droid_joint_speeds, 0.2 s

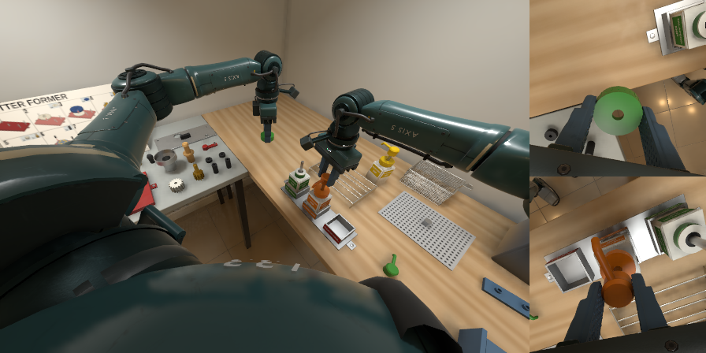R joints 93 -5 -97 64 -84 85 -78, 484 88 168, 0 0 -100, 55 84 0, 30. L joints 90 50 -87 78 -90 93 -25, 539 329 194, 0 -1 -100, -80 -60 1, 45. Torso joints 472. Base. Camera 96 44 540, 57 38 -73, 55 -83 0

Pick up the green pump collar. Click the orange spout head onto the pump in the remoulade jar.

[-0.07, -0.01, -0.04, -0.02, -0.04, -0.06, -0.01, 0.80, 0.00, -0.01, 0.00, -0.01, 0.00, 0.00, -0.01, 0.62, 0.000, 0.000, 0.000, 0.00]
